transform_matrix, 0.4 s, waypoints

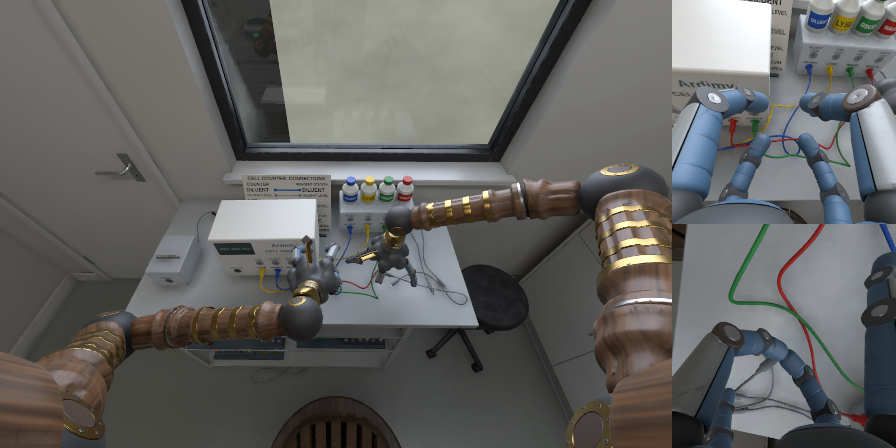R 589 -158 908, 1 5 -100, 93 -36 -1, 0, tips 0 -8 164, 122 0 175, 0 7 164, -116 0 177. L 536 49 1074, 82 -6 -57, 40 -64 65, 56, tips 0 38 179, 38 0 179, 0 -38 179, -38 0 179. Base. Head 0 50. Camera 115 1 1745, 64 0 -77, 0 -100 0
right matrix: 0.355 0.935 0.012 0.589 0.934 -0.355 0.047 -0.158 0.048 -0.006 -0.999 0.908; gripper: 0.000; thumb: 0.000 -0.008 0.164; index: 0.122 0.000 0.175; middle: 0.000 0.007 0.164; ring: -0.116 0.000 0.177
left matrix: 0.403 0.402 0.822 0.536 0.765 -0.641 -0.061 0.049 0.502 0.654 -0.566 1.074; gripper: 0.056; thumb: 0.000 0.038 0.179; index: 0.038 0.000 0.179; middle: 0.000 -0.038 0.179; ring: -0.038 0.000 0.179
base: 0.000 0.000 0.000
head: 0.001 0.874

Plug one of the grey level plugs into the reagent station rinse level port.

right matrix: 0.532 0.845 0.054 0.599 0.811 -0.527 0.256 -0.163 0.245 -0.093 -0.965 0.938; thumb: 0.000 0.008 0.150; index: 0.129 0.000 0.170; middle: 0.000 -0.016 0.143
left matrix: 0.406 0.381 0.830 0.546 0.842 -0.508 -0.179 0.019 0.354 0.772 -0.528 1.074; thumb: 0.000 0.039 0.179
base: -0.001 0.000 0.000
